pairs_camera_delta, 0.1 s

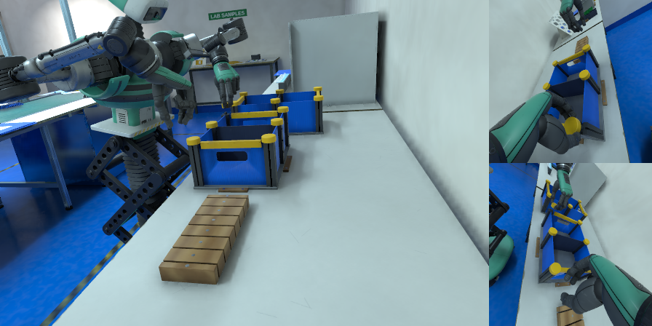R -163 -102 813, 9 93 35, 70 -31 64, 21, tips 15 28 125, 24 64 126, 7 65 125, -10 40 66, -21 39 60. L -66 -206 1173, 11 93 35, -32 -30 90, 28, tips 14 -24 124, 23 -65 125, 6 -69 125, -10 -43 56, -22 -42 51. Base. Camera 1184, -10 -93 -35

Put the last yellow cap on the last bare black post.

R: position x=+0 y=-1 z=+1 grip=+1 thumb thumb_x=+0 thumb_y=+0 thumb_z=+0 middle middle_x=+0 middle_y=-1 middle_z=+0 ring ring_x=+0 ring_y=+0 ring_z=+0 little little_x=+0 little_y=+0 little_z=+0 | L: position x=-4 y=+9 z=+0 rotation rx=-0.2 ry=+0.3 rz=+0.1 grip=-15 thumb thumb_x=+1 thumb_y=-14 thumb_z=-3 index index_x=+0 index_y=+6 index_z=-1 middle middle_x=+0 middle_y=+8 middle_z=-3 ring ring_x=+0 ring_y=+0 ring_z=+0 little little_x=+1 little_y=+1 little_z=+0 | base forward=+0 left=+0 turn_left=+0.0
